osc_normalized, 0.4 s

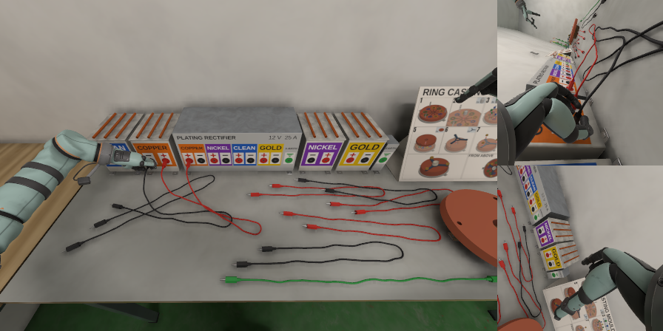R 471 -409 343, 11 -27 -96, 93 36 0, 61, tips 13 -11 103, 13 89 104, 5 37 63. L 618 330 46, 40 -19 -89, 0 98 -21, 8, tips 15 -25 91, 15 -54 92, 5 -36 63. Base. Head 0 34. Camera 184 0 507, 70 0 -72, 0 -100 0

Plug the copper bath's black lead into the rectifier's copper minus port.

[0.002, -0.001, -0.001, 0.000, 0.000, 0.000, -0.50, 0.000, 0.000, 0.000, 0.000, 0.000, 0.000, 0.000, 0.000, 0.000, -0.126, 0.043, 0.171, 0.010, 0.006, 0.042, 0.80, 0.000, 0.000, 0.000, 0.000, 0.000, 0.000, 0.000, 0.000, 0.000, 0.000, 0.000, 0.000, 0.000, 0.000]
